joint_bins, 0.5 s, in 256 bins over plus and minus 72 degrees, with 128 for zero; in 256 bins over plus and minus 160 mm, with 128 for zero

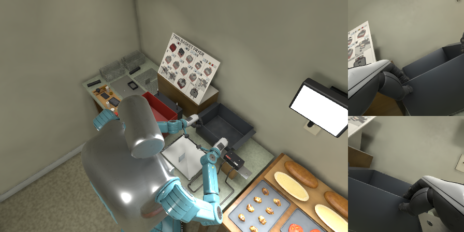R joints 27 19 -50 92 -28 -43 87, 565 -62 926, 52 33 -79, 85 -18 49, 0, tips 15 38 124, 21 53 125, 5 52 125. L joints 24 24 -45 95 -23 -42 77, 566 115 924, 52 -24 -82, -86 -13 -50, 0, tips 16 -40 123, 21 -52 125, 5 -53 124. Torso joints 396. Base. Camera -145 -442 2139, 41 47 -78, 75 -66 -1

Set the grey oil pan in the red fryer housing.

129 130 129 135 130 124 125 0 129 131 126 128 126 127 128 128 128 130 131 127 135 129 123 128 0 128 128 128 128 128 128 128 128 128 128 128 128 128
